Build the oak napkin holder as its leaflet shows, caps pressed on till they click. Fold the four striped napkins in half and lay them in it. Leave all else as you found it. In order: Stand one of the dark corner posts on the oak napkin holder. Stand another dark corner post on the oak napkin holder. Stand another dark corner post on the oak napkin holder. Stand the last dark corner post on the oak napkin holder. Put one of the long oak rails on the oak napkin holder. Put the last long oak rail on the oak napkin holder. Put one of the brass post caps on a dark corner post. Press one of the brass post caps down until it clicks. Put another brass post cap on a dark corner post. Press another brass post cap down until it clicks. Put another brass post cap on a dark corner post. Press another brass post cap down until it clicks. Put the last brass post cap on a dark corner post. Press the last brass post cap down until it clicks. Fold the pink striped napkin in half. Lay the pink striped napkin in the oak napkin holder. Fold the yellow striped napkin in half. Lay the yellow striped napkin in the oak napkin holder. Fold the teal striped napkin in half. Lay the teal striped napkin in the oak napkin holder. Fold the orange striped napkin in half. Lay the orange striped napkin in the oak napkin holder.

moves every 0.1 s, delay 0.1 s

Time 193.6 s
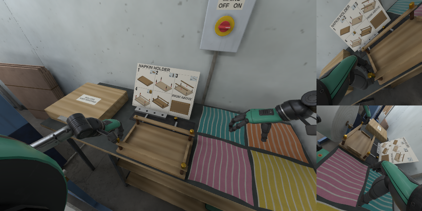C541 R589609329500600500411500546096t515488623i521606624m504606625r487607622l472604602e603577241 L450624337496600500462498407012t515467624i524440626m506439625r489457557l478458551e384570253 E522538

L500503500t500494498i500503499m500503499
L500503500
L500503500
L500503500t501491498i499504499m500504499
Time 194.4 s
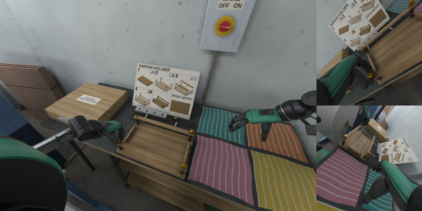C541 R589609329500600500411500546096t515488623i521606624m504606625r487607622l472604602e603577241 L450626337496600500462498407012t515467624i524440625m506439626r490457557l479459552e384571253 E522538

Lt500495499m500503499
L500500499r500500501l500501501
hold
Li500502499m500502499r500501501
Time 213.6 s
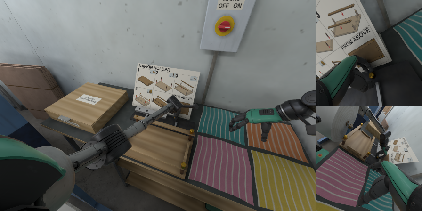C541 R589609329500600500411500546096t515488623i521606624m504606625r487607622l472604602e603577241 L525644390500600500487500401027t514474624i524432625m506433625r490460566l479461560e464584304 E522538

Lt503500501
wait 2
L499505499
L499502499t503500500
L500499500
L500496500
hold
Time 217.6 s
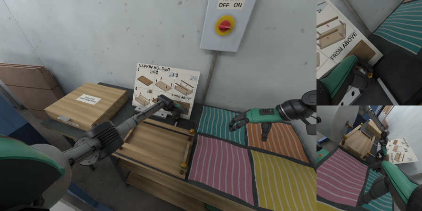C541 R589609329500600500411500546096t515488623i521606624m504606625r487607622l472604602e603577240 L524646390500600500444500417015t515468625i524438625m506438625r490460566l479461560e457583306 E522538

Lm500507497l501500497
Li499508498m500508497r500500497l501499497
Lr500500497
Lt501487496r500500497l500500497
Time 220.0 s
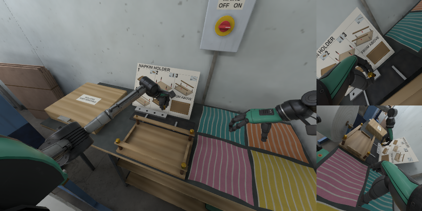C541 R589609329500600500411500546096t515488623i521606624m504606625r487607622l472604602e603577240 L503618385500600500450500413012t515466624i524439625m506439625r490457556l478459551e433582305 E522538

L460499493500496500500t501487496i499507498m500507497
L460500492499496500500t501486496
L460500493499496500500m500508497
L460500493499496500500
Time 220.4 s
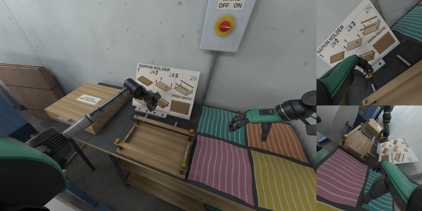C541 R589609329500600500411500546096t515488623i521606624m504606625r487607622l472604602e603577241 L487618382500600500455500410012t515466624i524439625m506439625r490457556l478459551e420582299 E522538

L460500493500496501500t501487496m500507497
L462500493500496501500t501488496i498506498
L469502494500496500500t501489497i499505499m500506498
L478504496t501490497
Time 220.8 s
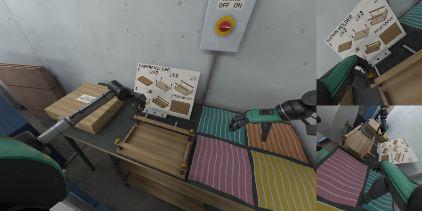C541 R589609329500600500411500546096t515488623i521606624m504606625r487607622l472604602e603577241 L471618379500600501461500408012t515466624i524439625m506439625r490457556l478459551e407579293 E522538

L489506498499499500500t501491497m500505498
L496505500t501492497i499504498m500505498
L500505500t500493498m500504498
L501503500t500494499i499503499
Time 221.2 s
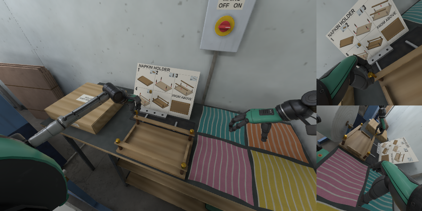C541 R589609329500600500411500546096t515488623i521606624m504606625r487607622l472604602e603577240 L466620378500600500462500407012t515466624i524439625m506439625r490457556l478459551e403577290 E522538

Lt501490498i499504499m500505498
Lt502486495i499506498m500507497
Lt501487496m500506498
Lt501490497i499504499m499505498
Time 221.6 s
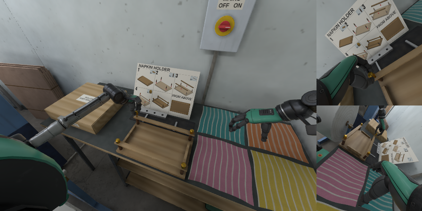C541 R589609329500600500411500546096t515488623i521606624m504606625r487607622l472604602e603577241 L466621378500600500462500407012t515466624i524439625m506439625r490457556l478459551e404578290 E522538

hold
Lt501491497
Lm500505498
hold
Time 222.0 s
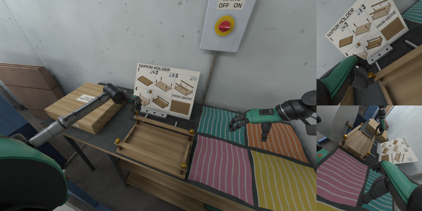C541 R589609329500600500411500546096t515488623i521606624m504606625r487607622l472604602e603577240 L466621378500600500462500407012t515466624i524439625m505439625r490457556l478459551e404577290 E522538

hold
L500501499501500501500
L500502499t501489497i499506498m500506498
L500503499501500502500
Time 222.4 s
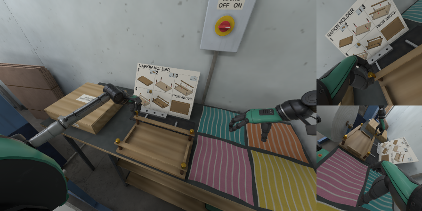C541 R589609329500600500411500546096t515488623i521606624m504606625r487607622l472604602e603577240 L466621378499600500462500407012t515466624i524439625m506439625r490457556l478459551e404578290 E522538

L500503499502500503500
L500503499502500503500
L500504499501500503500t500490497m500505498
L500504500t500491498i499505499
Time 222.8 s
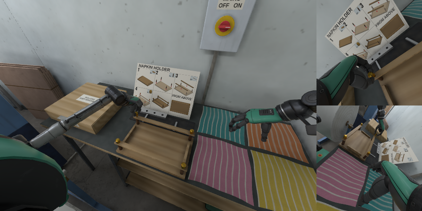C541 R589609329500600500411500546096t515488623i521606624m504606625r487607622l472604602e603577241 L466623378496600502462501407012t515466624i524439625m506440625r490457556l478459551e404578290 E522538

L500503500t500492498i499504499m500504498
L500502500
L500503499t501493498i499503499m500503499
L500503500t501495498i499502499
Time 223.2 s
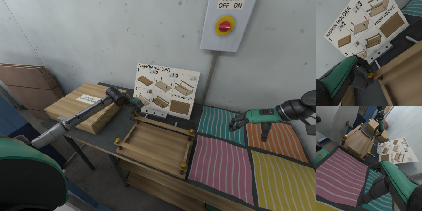C541 R589609329500600500411500546096t515488623i521606624m504606625r487607622l472604602e603577240 L466624378494600502462500407012t515467624i524439625m506439625r490457556l478459551e404579290 E522538

L500503500m500502499r500500501l500500501
L500503500t500496499r500501502
L500504499t500493498i499504499m500504498
L500503500t501488497i499506499m500506498
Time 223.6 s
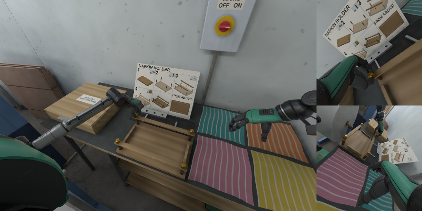C541 R589609329500600500411500546096t515488623i521606624m504606625r487607622l472604602e603577240 L466626378494600502462500407013t515467624i524439625m506439625r490458558l478459552e405579290 E522538

L500502500t501485496i499507498m500507498r500500499
Lr500499498l500500499
Lt501488496m500506497
Lt500492498i499504499m500504498
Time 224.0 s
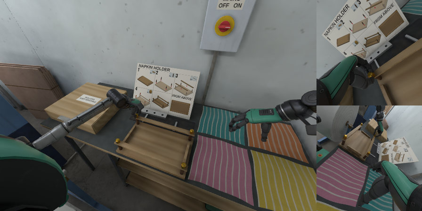C541 R589609329500600500411500546096t515488623i521606624m504606625r487607622l472604602e603577241 L466627378495600503462500407011t515466624i524439625m506440625r490457557l478459552e405579290 E522538

Lt500494498i499503499m500503498
Lt500496499i499502499m501502499l501500500
Lr500500501l501500501
Lr500501502
Lt501492498i500504499m500504499r500500501
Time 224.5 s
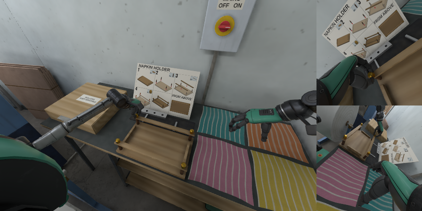C541 R589609329500600500411500546096t515488623i521606624m504606625r487607622l472604602e603577241 L466627378494600502462500407013t515467624i523439625m506439625r490457556l478459551e405579290 E522538

Lt501493498i500503499m500503499
Lt500498500i500501500m500501500
Lt500501500i499499500m500499500r500500499
Lt500502500i499498500m500499500
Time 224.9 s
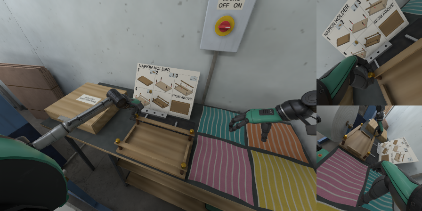C541 R589609329500600500411500546096t515488623i521606624m504606625r487607622l472604602e603577241 L466627378494600502462500407013t515467624i524439625m506439625r490457558l478459552e405579290 E522538

Lt500502500i500498500m500498500
Lt500502500i500498500m500497500
L500500500t500502500i500498500
Li500499500
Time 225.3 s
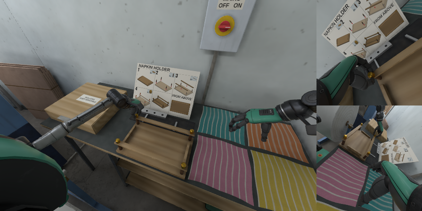C541 R589609329500600500411500546096t515488623i521606624m504606625r487607622l472604602e603577240 L466627378494600502462500407017t515469625i524437625m506437625r490457557l478459552e405579290 E522538

Lt500502500i500501500m500501500r500501502l500501502
Li500501500m500501500r500501504l500502504
Li500500501m500500501l500501503
Li500499500m500499500l500500503
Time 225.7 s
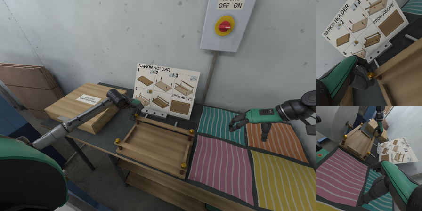C541 R589609329500600500411500546096t515488623i521606624m504606625r487607622l472604602e603577241 L466627378494600502462500407020t515471625i523436625m506436625r490458559l478460554e405579290 E522538

Lr500500502l500500502
hold
L500498500r500500502l500500502
L500496500r499500502
L500493500
L500492500r500500502l501500501
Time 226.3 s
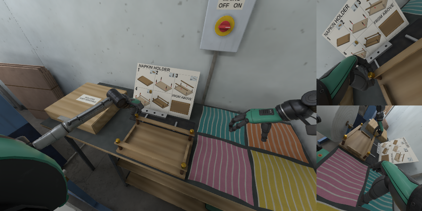C541 R589609329500600500411500546096t515488623i521606624m504606625r487607622l472604602e603577241 L466626378494600502462500407021t515471625i523435625m506435625r490458563l478460558e405579290 E522538

L500491500
L500492500
L500493500r500501501l500501501
L500495500
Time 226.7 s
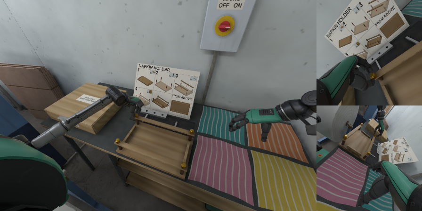C541 R589609329500600500411500546096t515488623i521606624m504606625r487607622l472604602e603577241 L466623378495600502462500407021t515471625i523435625m506435625r490459565l479460559e404578290 E522538

hold
hold
hold
Lt500494500i500504500m500505500
hold
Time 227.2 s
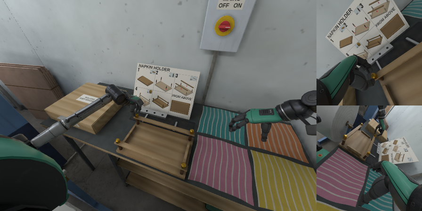C541 R589609329500600500411500546096t515488623i521606624m504606625r487607622l472604602e603577241 L466622378494600502462500407021t515471625i523435625m506435625r490459566l478461560e404578290 E522538

Lt500494500i500504500m500505500
Lt500495500i500504500m500505500
Lt500495500i500504500m500505500
Lt500495500i500504500m500505500
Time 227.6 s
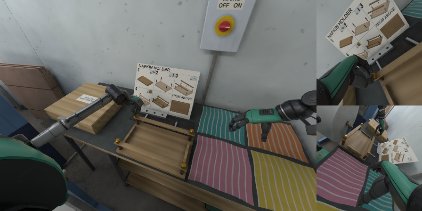C541 R589609329500600500411500546096t515488623i521606624m504606625r487607622l472604602e603577241 L466622378494600502462500407010t515465625i524440625m506441625r490459566l478461560e404578290 E522538

Lt500495500i500504500m500505500
Lt500495500i500504500m500505500
Li500505500m500504500
Li500505500
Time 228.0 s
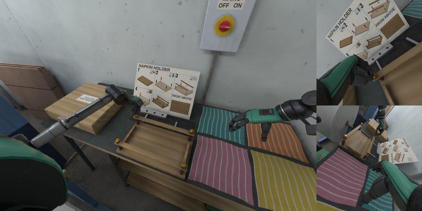C541 R589609329500600500411500546096t515488623i521606624m504606625r487607622l472604602e603577241 L466622378494600502462500407000t515459625i524445625m506447625r490459566l478461560e404578290 E522538

Lt500496499i500501500m500502499
Lt501490497i499503499m499505498r500500498l501499498
Lt501492497i499502499m499504498r500500497l501500497
Lt500495498i500501499m500503499l501500497
L500501500i500501499r500500497l500500497
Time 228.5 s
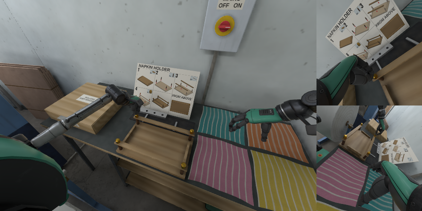C541 R589609329500600500411500546096t515488623i521606624m504606625r487607622l472604602e603577241 L466622378494600502462500407000t515456625i524448625m506449626r490459564l479461558e404578290 E522538

L500503500r500499498
L500504499
L500505499l500499499
L500506499500500500500t501492497i499503499m499503498
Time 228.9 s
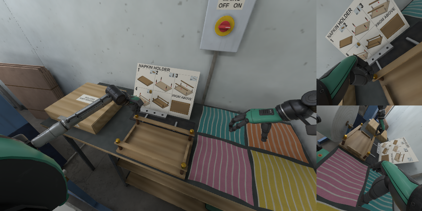C541 R589609329500600500411500546096t515488623i521606624m504606625r487607622l472604602e603577241 L466622378495600503462500407000t515457624i524448625m507450625r490459561l479461555e404578290 E522538

L500507499t501487495i499505498m499506497r500500499l500499499
L500509499t501485495r500500497l500499498
L499510499t501492497i499502499m500504499
L499511499t501492498r500500499l501500499
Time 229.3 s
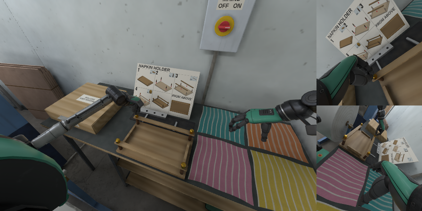C541 R589609329500600500411500546096t515488623i521606624m504606625r487607622l472604602e603577241 L466623379495600504462501407000t515457624i524449624m506450624r490459560l478459554e404578291 E522538

L499513499r500500501l501501501
hold
hold
hold
L500510499
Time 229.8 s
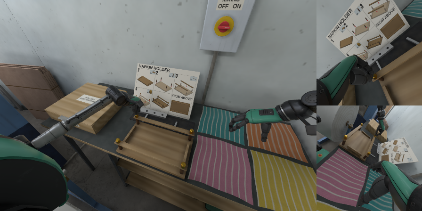C541 R589609329500600500411500546096t515488623i521606624m504606625r487607622l472604602e602577241 L466623379495600504462502407000t515456625i523448625m506450624r490459560l479460554e404579291 E522538

L500508499r500500501
L499505500
L499503499
L500500499
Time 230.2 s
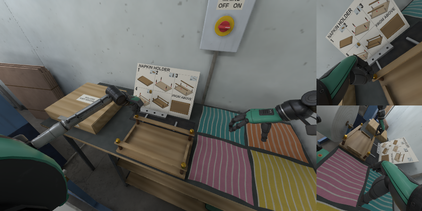C541 R589609329500600500411500546096t515488623i521606624m504606625r487607622l472604602e603577241 L466622379495600503462501407000t515456625i523448625m507450625r490459560l479460554e404578291 E522538

L500498499
Lt501491496r499500499
Lt501490496i499504499m499505498
Lt501489496m499506497r500499498l500499499
Lt501488496i499505499r500499498
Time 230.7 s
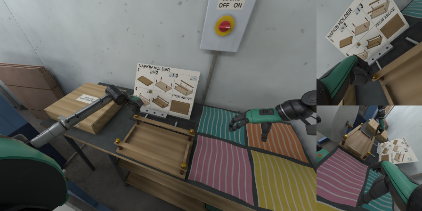C541 R589609329500600500411500546096t515488623i521606624m504606625r487607622l472604602e603577241 L466622378495600503462500407000t515456624i523447625m506449625r490459560l479460554e404578290 E522538

Li499505498
Lt500495497i500501499m500501498r500500501l501500501
Lt500508500i501492500m500491500r500502503l501501504
Lt500516500i502486501m500485500r500501503l500500504
Lt500517501i501487501m500485501
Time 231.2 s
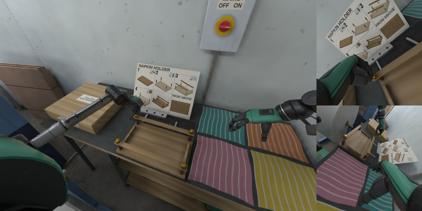C541 R589609329500600500411500546096t515488623i521606624m504606625r487607622l472604602e603577241 L466622378495600503462500407000t516458624i524444625m506446625r490459561l479460556e404578290 E522538

Li499492500r500500502l500500502
Lr500500502
Lr500500502l500501501
Lr500500502l500501501
